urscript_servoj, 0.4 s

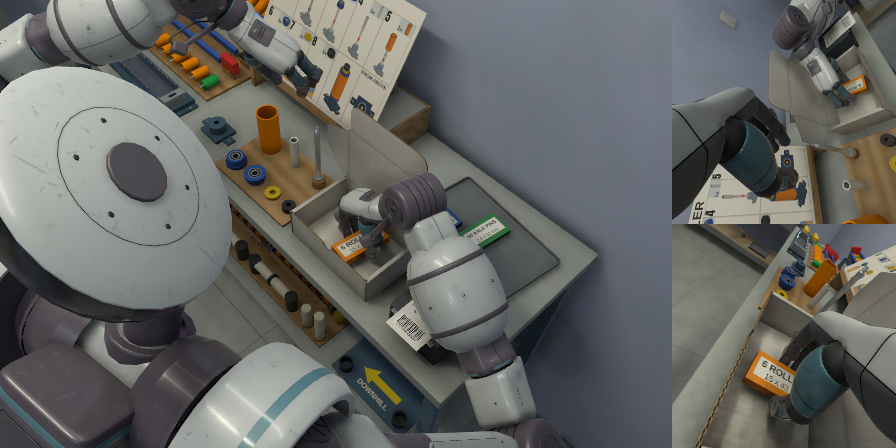R joints 68 31 -45 121 61 -83 -6, 583 22 886, 0 -1 -100, 32 95 -1, 45, tips 21 25 153, 30 90 154, 6 91 154. L joints 107 69 -59 120 97 -66 -38, 653 245 1140, 42 6 -91, -16 99 0, 36, tips 21 -30 153, 30 -86 154, 6 -86 154. Torso joints 420. Base. Camera -40 -378 1895, 49 36 -79, 59 -81 0
servoj([1.1927, 0.5367, -0.7858, 2.1129, 1.0643, -1.4464, -0.1134]) # right
rq_move(158) # right
set_thumb([0.021, 0.025, 0.153]) # right
set_index([0.030, 0.090, 0.154]) # right
set_middle([0.006, 0.091, 0.154]) # right
servoj([1.8647, 1.2108, -1.0242, 2.1030, 1.6970, -1.1462, -0.6630]) # left
rq_move(178) # left
set_thumb([0.021, -0.030, 0.153]) # left
set_index([0.030, -0.086, 0.154]) # left
set_middle([0.006, -0.086, 0.154]) # left
set_torso([0.420])
set_base([0.000, 0.000, 0.0000])

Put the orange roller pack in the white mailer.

servoj([1.1723, 0.5401, -0.7961, 2.1024, 1.0473, -1.4221, -0.1344]) # right
rq_move(190) # right
set_thumb([0.022, 0.034, 0.151]) # right
set_index([0.030, 0.084, 0.153]) # right
set_middle([0.006, 0.087, 0.154]) # right
servoj([1.8643, 1.2101, -1.0246, 2.1015, 1.6968, -1.1461, -0.6638]) # left
set_thumb([0.022, -0.030, 0.153]) # left
set_middle([0.006, -0.085, 0.154]) # left
